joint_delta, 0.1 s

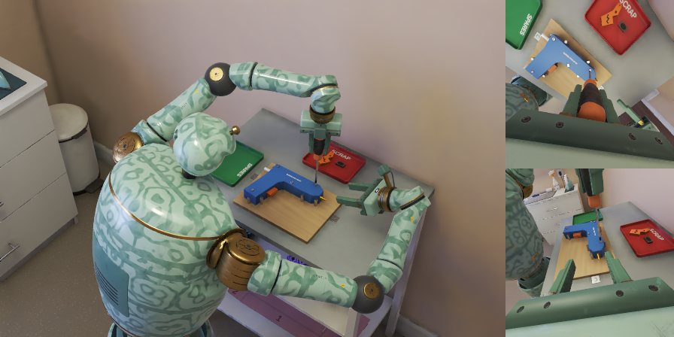R joints 83 46 -52 81 -80 105 -104, 566 -165 123, -24 88 -41, 96 27 -1, 56. L joints 141 -3 -106 61 -90 113 -113, 564 -40 203, -1 0 -100, 69 -72 0, 30. Torso joints 149. Base. Camera -444 -1041 1514, 43 56 -70, 79 -61 0

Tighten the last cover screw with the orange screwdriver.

R500500500499500500499500 L498497500494499499798470 B500500500
